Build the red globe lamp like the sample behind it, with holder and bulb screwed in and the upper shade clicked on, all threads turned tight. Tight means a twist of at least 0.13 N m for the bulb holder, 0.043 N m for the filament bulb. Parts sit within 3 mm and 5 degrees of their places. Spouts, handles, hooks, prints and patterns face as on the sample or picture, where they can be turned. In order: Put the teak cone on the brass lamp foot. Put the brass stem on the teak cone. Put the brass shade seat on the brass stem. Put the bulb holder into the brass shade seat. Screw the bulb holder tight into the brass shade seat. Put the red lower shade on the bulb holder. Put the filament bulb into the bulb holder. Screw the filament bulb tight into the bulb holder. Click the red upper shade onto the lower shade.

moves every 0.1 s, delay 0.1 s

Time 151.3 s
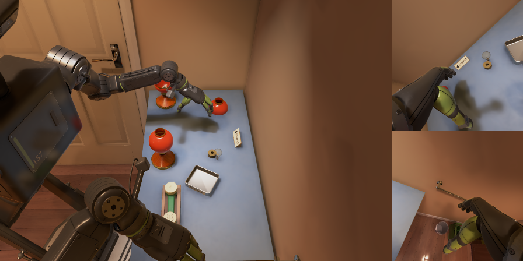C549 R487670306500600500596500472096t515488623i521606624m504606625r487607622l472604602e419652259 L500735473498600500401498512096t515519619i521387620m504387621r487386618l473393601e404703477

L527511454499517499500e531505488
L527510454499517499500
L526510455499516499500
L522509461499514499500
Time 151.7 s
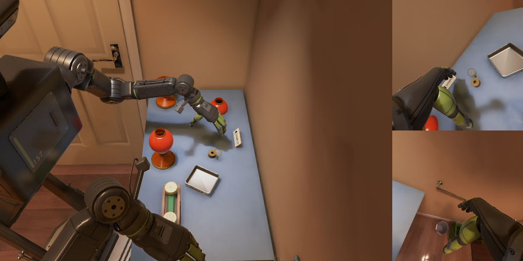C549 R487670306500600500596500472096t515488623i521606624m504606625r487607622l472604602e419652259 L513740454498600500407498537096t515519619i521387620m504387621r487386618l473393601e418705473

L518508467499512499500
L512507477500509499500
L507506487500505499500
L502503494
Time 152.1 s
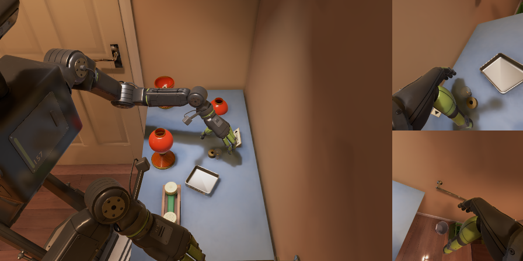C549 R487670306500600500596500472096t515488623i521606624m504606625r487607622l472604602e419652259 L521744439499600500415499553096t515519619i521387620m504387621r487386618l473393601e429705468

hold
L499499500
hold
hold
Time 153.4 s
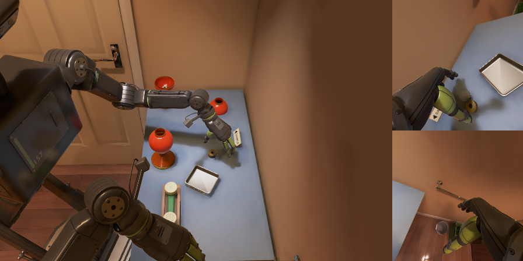C549 R487670306500600500596500472096t515488623i521606624m504606625r487607622l472604602e419652259 L522745438500600500416500554096t515512623i523394624m506394625r490460571l478461562e429705467

Lr500500498
Lr500500498
hold
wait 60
L499502500t500487501i500511501m500509500
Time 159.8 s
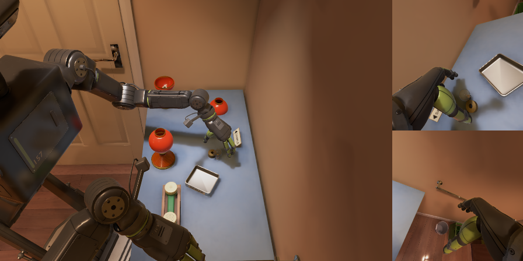C549 R487670306500600500596500472096t515488623i521606624m504606625r487607622l472604602e419652259 L522745438500600500416500554096t515512623i523394624m506394625r490460566l478461560e429705467

L499506501t500483501i500514501m500513500
L499509501500501500500t500484501i500513500m500513500
L499509500t500487500i500511500m500513500
L499509500t500486500i500512500m500512500
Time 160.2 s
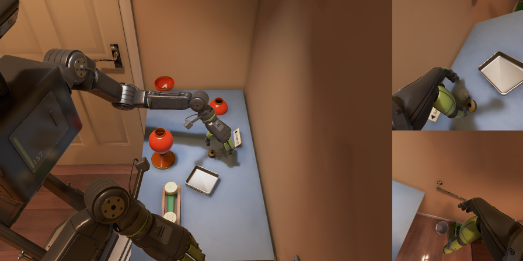C549 R487670306500600500596500472096t515488623i521606624m504606625r487607622l472604602e419652259 L522748438500600500417500555073t515496624i523409625m506407625r490460566l478461560e429706466

L499509500i500513500m500512500
L499508500t500495500i500506500m500511500
L499507499t500497500i500505500m500505500
L499505499t500502500i501500500m500501500
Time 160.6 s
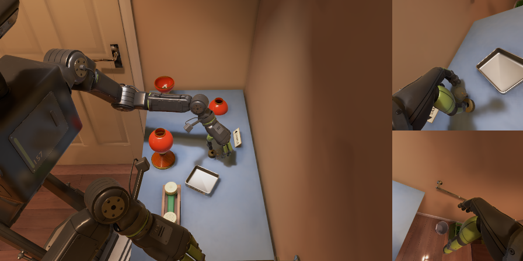C549 R487670306500600500596500472096t515488623i521606624m504606625r487607622l472604602e419652259 L522752438500600500417500555048t515484624i523421625m506421625r490460566l478461560e429706465

L499503500t500497500i500503500m500501500r500500499
Lt500499500m500502500r500499500
Lt500496500
Lt500501500m501500500
Lt499500500m500501500
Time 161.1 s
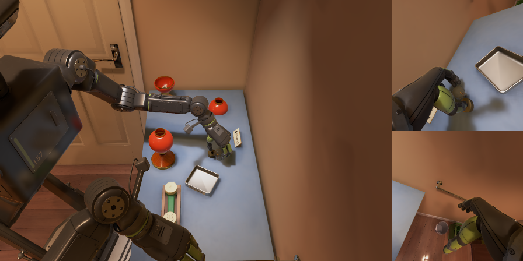C549 R487670306500600500596500472096t515488623i521606624m504606625r487607622l472604602e419652259 L522754438500600500417500555043t515482624i523424625m506423625r490459566l478461560e429707465

Lt500495500i500506500m500506500
L500498500t500488500i500512500m500512500r500501500
Lm500511500
L500499500t500496499i500502499m500501499r500500499
Lt501492498i500501499m500502498r500500497l501500498
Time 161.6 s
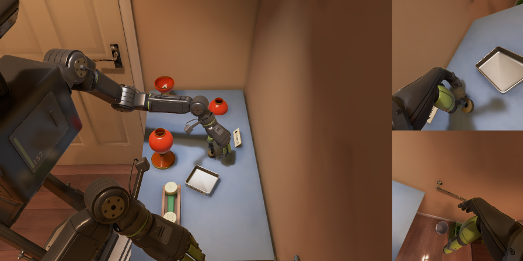C549 R487670306500600500596500472096t515488623i521606624m504606625r487607622l472604602e419652259 L523754438500600500417500555029t515476625i524433626m507431626r490460566l478461560e429707465

Lt501489497i499502499m500503498
Li499504499r500500497l501500497
Li499506499m499506499r500500497
Lr500500497l501500498
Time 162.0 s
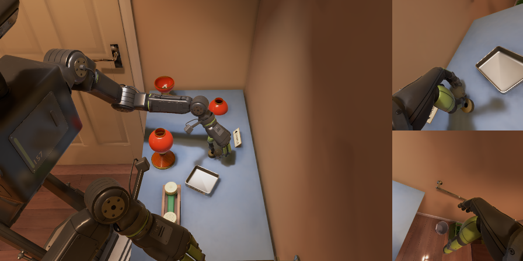C549 R487670306500600500596500472096t515488623i521606624m504606625r487607622l472604602e419652259 L523754438500600500417500555028t515474624i523432625m507430625r490460563l479460557e429707465

Lr500500497l500500498
Lr500500497l500500498
L499497500
L499492500t500491498r500499497l500499498
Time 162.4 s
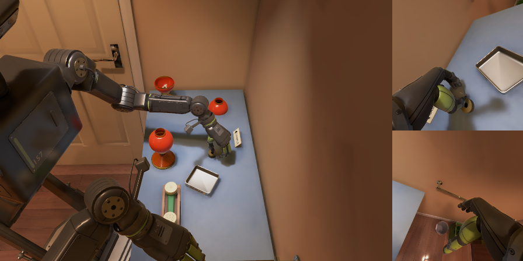C549 R487670306500600500596500472096t515488623i521606624m504606625r487607622l472604602e419652259 L523754438500600500417500555027t515474624i523433625m506431625r490460559l479460554e429707465

L499487501
L499483501500498500500
L498482504500496500500i500504499r500499499l500499498
L496481513500490500500
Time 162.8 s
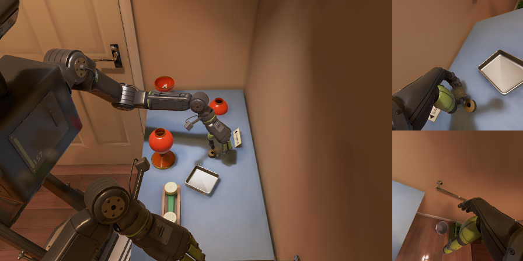C549 R487670306500600500596500472096t515488623i521606624m504606625r487607622l472604602e419652259 L523748439500600500415500553027t515474624i523433625m506431625r490459557l478459553e429706466

L494481524500483500500e487503504
L491479534500476499500t500490498i499505499m500506498r499499499
L487478541500471500500
L485477544500469500500
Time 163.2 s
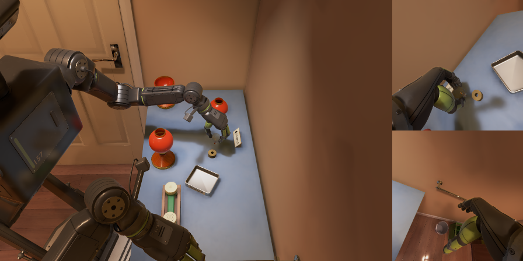C549 R487670306500600500596500472096t515488623i521606624m504606625r487607622l472604602e419652259 L520740451500600500404500528027t515474624i523433625m506431625r490458556l478459551e424707468

L484479544501469500500
L482482544501469500500
L479483544501469500500
L476485543500470501500
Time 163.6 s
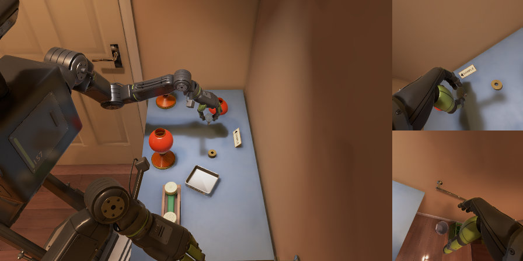C549 R487670306500600500596500472096t515488623i521606624m504606625r487607622l472604602e419652259 L512732470501600500402500481027t515474624i523433625m506432625r490458556l478459551e416708469

L473487542500469501500
L471489540501469500500
L468489540501469500500
L467489538501470501500
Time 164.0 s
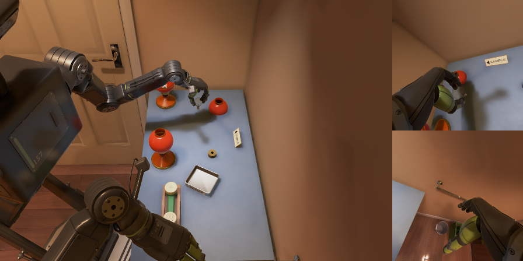C549 R487670306500600500596500472096t515488623i521606624m504606625r487607622l472604602e419652259 L500727488501600499421500439027t515474624i523433625m506432625r490458556l478459551e411709468

L466489537501470501500
L465488536501469500500
L464486534500469500500
L464484533500469501500
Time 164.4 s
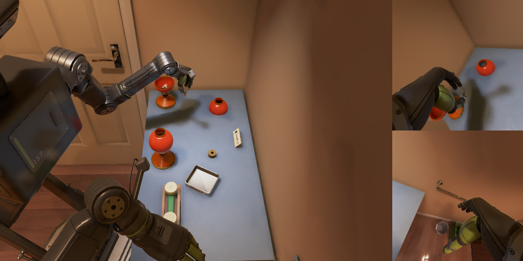C549 R487670306500600500596500472096t515488623i521606624m504606625r487607622l472604602e419652259 L486723504501600500456500410027t515474624i523433625m506432625r490458556l478459551e408711466

L464483533500469501500
L464484532500470501500
L465488530501471501500
L472497524501476500500e502497505
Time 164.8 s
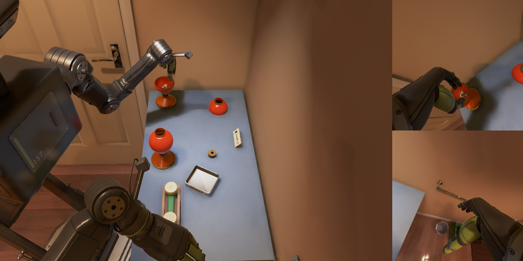C549 R487670306500600500596500472096t515488623i521606624m504606625r487607622l472604602e419652259 L470716518500600499500499400027t515474624i523433625m506432625r490458556l478459551e410710467

L479507517500481500500
L488519509500488501500
L495527503500493501500
L498525500
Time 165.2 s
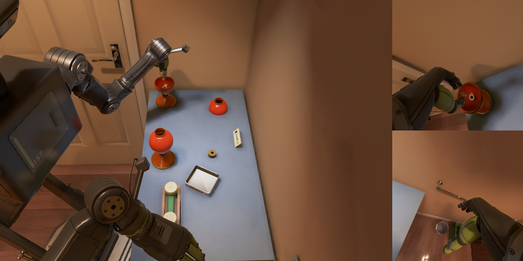C549 R487670306500600500596500472096t515488623i521606624m504606625r487607622l472604602e419652259 L463722525500600500525500403027t515474624i523433625m506432625r490458556l478459551e411710467

L499517499500499500500
L499507499
hold
L499499499
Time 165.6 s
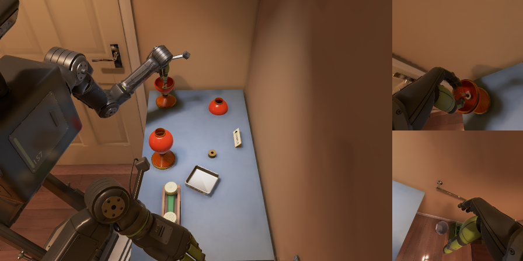C549 R487670306500600500596500472096t515488623i521606624m504606625r487607622l472604602e419652259 L463728525500600500527500404027t515474624i523433625m506432625r490458556l478459551e409712464

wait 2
L499500499501500499500
L500501499
L500502499
L499502500500500499500
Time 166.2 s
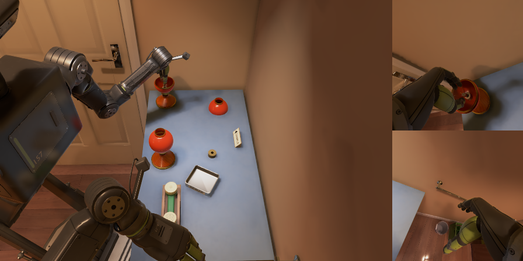C549 R487670306500600500596500472096t515488623i521606624m504606625r487607622l472604602e419652259 L463729524500600500527500404027t515474624i523433625m506432625r490458556l478459551e409712463

L499502500
L499502500
L499502499
L499502499
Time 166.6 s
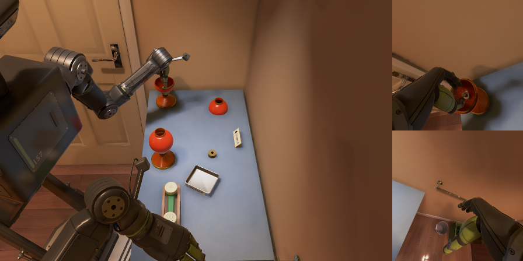C549 R487670306500600500596500472096t515488623i521606624m504606625r487607622l472604602e419652259 L463730524501600500527500404027t515474624i523433625m506432625r490458556l478459551e409713462

L499502500
L499503500
L499503499
L498503499
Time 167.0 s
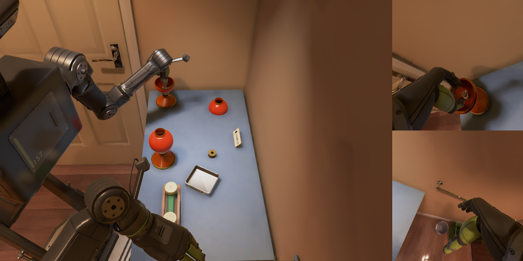C549 R487670306500600500596500472096t515488623i521606624m504606625r487607622l472604602e419652259 L463732525501600500527500404027t515474624i523433625m506432625r490458556l478459551e408713462

L498503500
L499503500i500505499m501505499r500499500
Lm501504499
Li500504499
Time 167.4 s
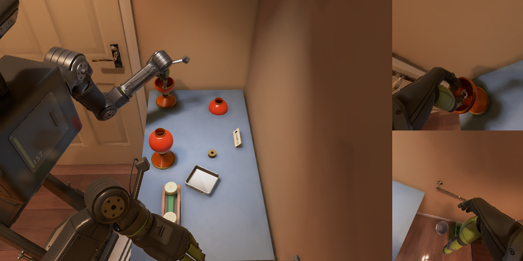C549 R487670306500600500596500472096t515488623i521606624m504606625r487607622l472604602e419652259 L463734524501600500527500404017t515468623i523437624m506435624r490458556l478459551e408713461

Lt500495499m500504499
Lt500494499
hold
L499500499t500493499m500504499
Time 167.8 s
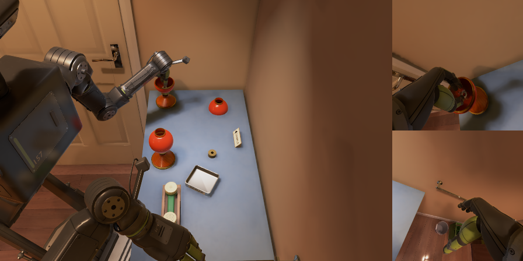C549 R487670306500600500596500472096t515488623i521606624m504606625r487607622l472604602e419652259 L463734524501600500527500404017t515469623i523438624m507436624r490457556l478459551e408713461

L499502499i499504500
L499502500m500505499
Lt500493498
Lt500494498i500503499m500504499
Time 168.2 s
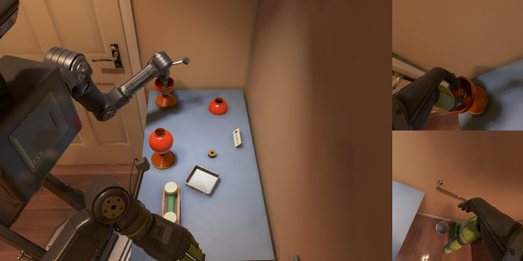C549 R487670306500600500596500472096t515488623i521606624m504606625r487607622l472604602e419652259 L463735524501600500527500404016t515469624i523438625m507436624r490457556l478459551e408713461

Lt500496499i500502499m500502499
L498499499t500498500i500501500m500501500r500500501l501500501
L498501499t500499500i500499500r500501503l501501502
L499503499t500499500r500501504l501501503
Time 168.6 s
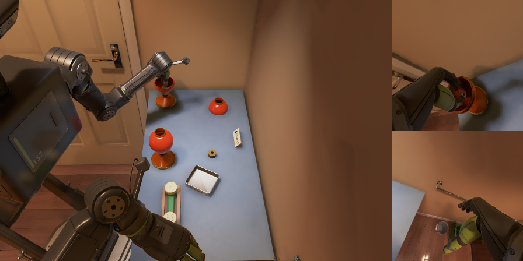C549 R487670306500600500596500472096t515488623i521606624m504606625r487607622l472604602e419652259 L463735524501600500527500404017t515470624i523438625m507436625r490457556l478459551e408713461

Lt500499500m499501500r500501504l500501504
Lt501500500r500501503l500501503
L499499500r500501503l500501503
hold
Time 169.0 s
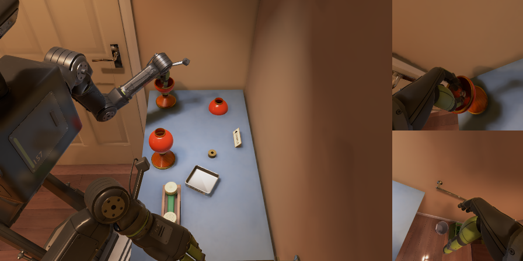C549 R487670306500600500596500472096t515488623i521606624m504606625r487607622l472604602e419652259 L463736524501600500527500404019t515470624i523437625m506436625r490459561l478460555e408714460

Lt500499500r500500502
Lr500500501l501500501
Lt500502500i500497500m500497500r500500501
L499497499t500508500i500491501m500492500r500500502l500500502
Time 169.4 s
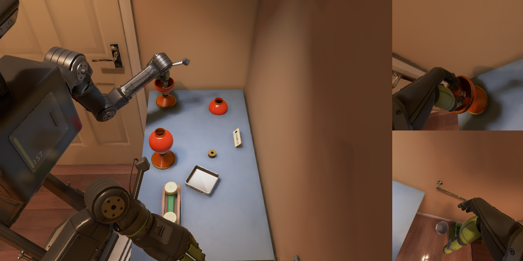C549 R487670306500600500596500472096t515488623i521606624m504606625r487607622l472604602e419652259 L463736524501600500527500404018t515470624i523437625m506436625r490459563l478461557e408714460

L499496500t500511500i500488500m500489500l500500502
L499495500m500491500
L498493500r500501501e499497505
L498490500500500501500t500504500
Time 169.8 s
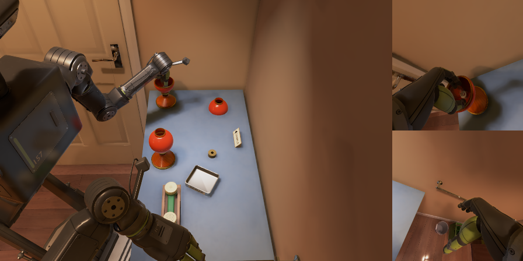C549 R487670306500600500596500472096t515488623i521606624m504606625r487607622l472604602e419652259 L463735524501600500527500404036t515478624i523427625m506428625r490459565l478461559e408713460

L498489500
L498491500t500501500
L498494500499500500500
L499497500
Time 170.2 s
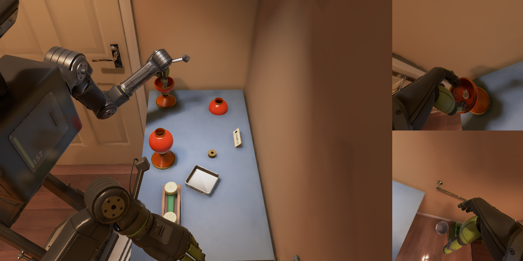C549 R487670306500600500596500472096t515488623i521606624m504606625r487607622l472604602e419652259 L462732525500600500527500404042t515482624i523425625m506424625r490460566l479461559e408712462

hold
hold
L499499499500501500500t500494500i500505500m500506500
L499499499500507500500t500488500i500511500m500512500
L500499499500515500500t500488500m500512500
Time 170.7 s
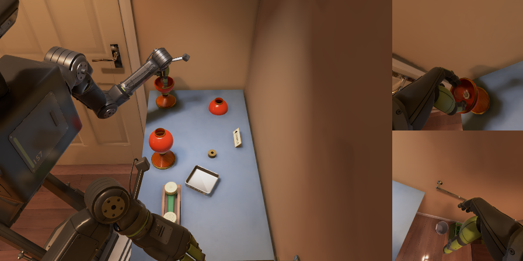C549 R487670306500600500596500472096t515488623i521606624m504606625r487607622l472604602e419652259 L462731525500600499526499403040t515481624i523426625m506425625r490460566l479461559e408712463

L499499499500528500500t500498499i500499500m500500499
L499500499500540500500t501494498i500499499m500501498r500499498l500500499
L498501499499545500500t502488496i499502499m500504497r500500497l501500497
L498501499499545500500t501487497i499505499m500506498
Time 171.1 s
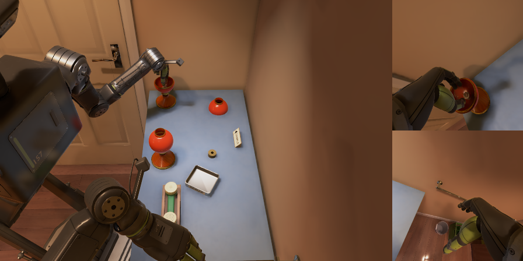C549 R487670306500600500596500472096t515488623i521606624m504606625r487607622l472604602e419652259 L462731525500600500486500401030t515475624i524431625m506430625r490460566l479461559e397711464

L499501500500546500500t501487497i499507499m500508498r500500497
L499502500500547500500r500500497l501500498
L498502500499546500500l500500498
L498502500499545500500t501487497r500500497l500500498
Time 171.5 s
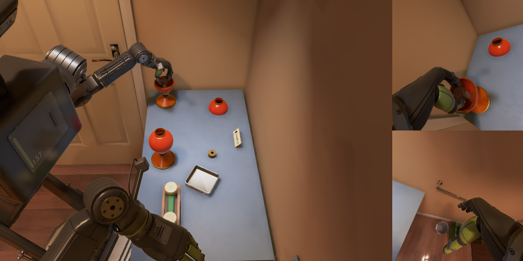C549 R487670306500600500596500472096t515488623i521606624m504606625r487607622l472604602e419652259 L462731525500600500426500432027t515474624i523432625m506431625r490460562l479461556e381703472

L498503500499544501500l500500498
L498503501499541501500
L499503501499533500500t500487497r500499497l500499498
L499502500499518500500
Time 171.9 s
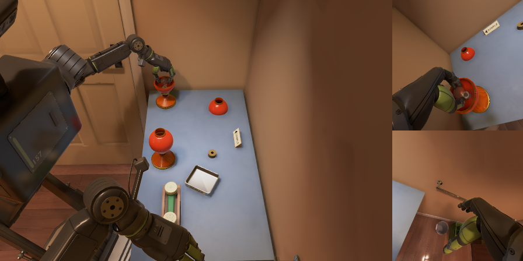C549 R487670306500600500596500472096t515488623i521606624m504606625r487607622l472604602e419652259 L462731525500600501400500490027t516474624i523432625m506431625r490460559l479461554e377692483

hold
Lr499499499l500499499
hold
L499502500t500491498i500504499m500504499r500499500e503505497
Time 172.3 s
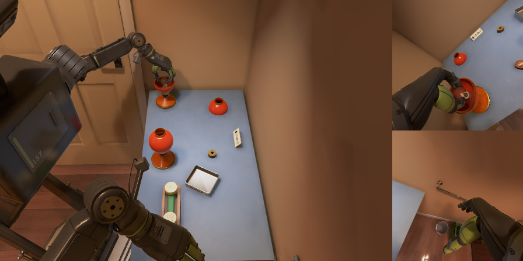C549 R487670306500600500596500472096t515488623i521606624m504606625r487607622l472604602e419652259 L462731525501600500400501507027t516474624i523432625m506432625r490459557l478459552e378690485

L499499500500499501500t500498500i500501500m500501500r501500500
L499496500500495501500t500502500i500498500m500499500l500501501
L500495500500488500500t500504500i500496500m500497500r500501500
L500495500500478500500t500505500i500495500m500495500
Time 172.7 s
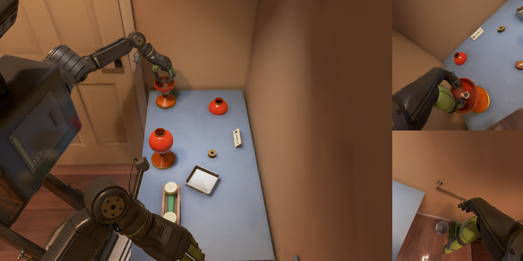C549 R487670306500600500596500472096t515488623i521606624m504606625r487607622l472604602e419652259 L462731525500600500400500504029t516475624i524431625m506431625r491459557l478459552e378691485

L500497499500465500500t500505500r500501502l501500501
L500498498500456500500i500497500m500497500l501501504e500522477
L500498498501452499500m500498500r500499505
L501498499501450499500t500501500r500500504l500501502
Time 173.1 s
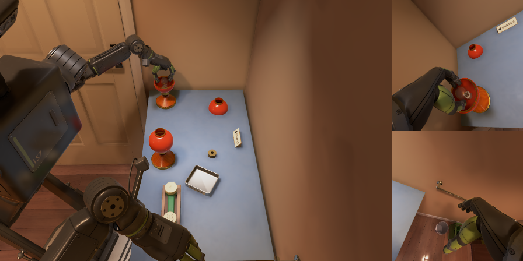C549 R487670306500600500596500472096t515488623i521606624m504606625r487607622l472604602e419652259 L462730525500600499409499458038t516480624i524427625m506426625r491460558l479460553e377697478

L501498500501451500500i500499500l500500502
L501499500501451500500r499500502l500500502
L500501500501451500500t499501500r499500502
L500502500500453500500l500500502
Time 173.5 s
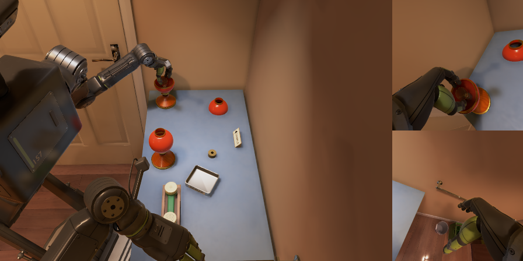C549 R487670306500600500596500472096t515488623i521606624m504606625r487607622l472604602e419652259 L462730525500600500462500408040t516481624i524425625m506425625r491460562l478461557e388707469

L500503500500457500500r500500502
L499502500500467501500r500500502l501500502e533502497
L499501500500482501500
hold
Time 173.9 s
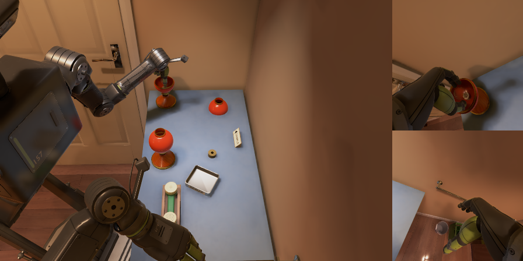C549 R488670306500600500596500472096t515488623i521606624m504606625r487607622l472604602e419652259 L463731525500600500522500402041t515481624i524425625m506425625r490460565l478461559e405711465

hold
hold
L499499499500502500500t500492500i500507500m500508500
L499499499500508500500t500489500i500511500m500511500
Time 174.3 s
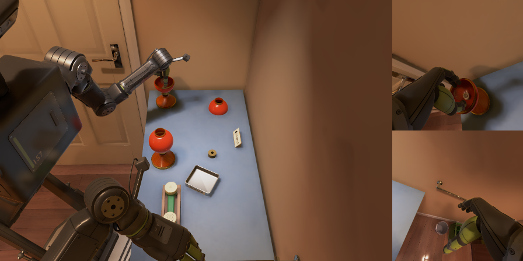C549 R487670306500600500596500472096t515488623i521606624m504606625r487607622l472604602e419652259 L463732525500600500527500404041t515481624i524425625m506425625r490460566l479461560e407711465

L498498499500518500500t500489500i500511500m500511500
L498498499499531500500t500498500i500499500m500500499l500500499
L498500499499542500500t501493498i499499499m500502498r500500498l500500498
L498501499500546500500t501486496i499502499m500504497r500500497l500500497
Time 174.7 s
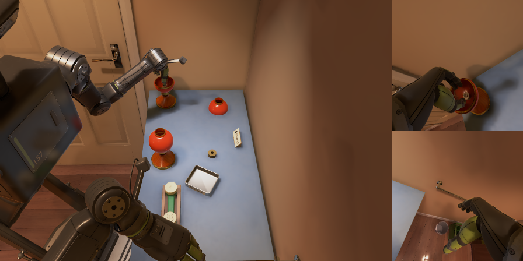C549 R488670306500600500596500472096t515488623i521606624m504606625r487607622l472604602e419652259 L463731525500600499500499400028t515476625i524433626m506432626r490460566l479461560e399711466

L498501499500547500500i499504499l501500497
L498501500499546500500t500485496i499507499m500508498r500500497
L499502500499547500500t499486497r500500497l501499497
L499502500499546500500
